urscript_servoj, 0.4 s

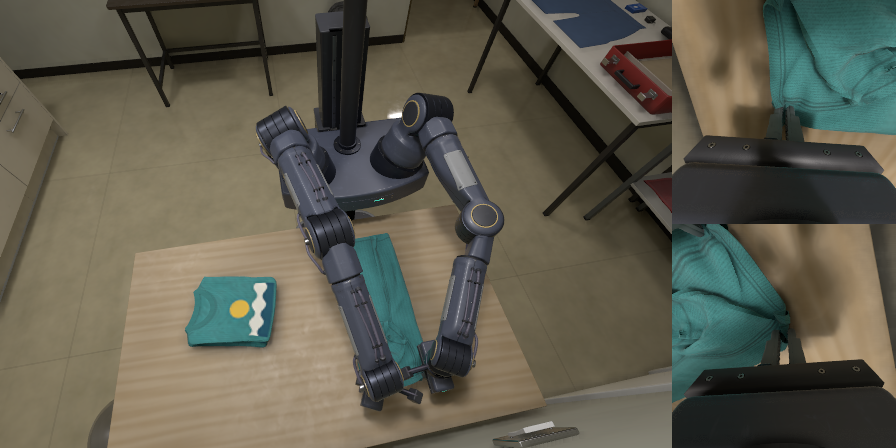R joints -11 92 -21 24 3 70 -54, 667 -73 15, -4 2 -100, 90 -43 -5, 11. L joints 7 96 61 34 -87 78 -61, 663 74 16, 0 -1 -100, -100 1 0, 4. Torso joints 579. Base. Camera 740 -195 969, -51 11 -85, 19 98 1
servoj([-0.1994, 1.6136, -0.3643, 0.4197, 0.0554, 1.2154, -0.9410]) # right
rq_move(231) # right
servoj([0.1192, 1.6737, 1.0623, 0.5900, -1.5152, 1.3603, -1.0579]) # left
rq_move(245) # left
set_torso([0.579])
set_base([0.000, 0.000, 0.0000])

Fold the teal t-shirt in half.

servoj([-0.2050, 1.6021, -0.3625, 0.4588, 0.0559, 1.1895, -0.9413]) # right
rq_move(240) # right
servoj([0.1204, 1.6786, 1.0601, 0.5867, -1.5165, 1.3584, -1.0602]) # left
rq_move(241) # left
set_base([0.000, 0.000, -0.0004])
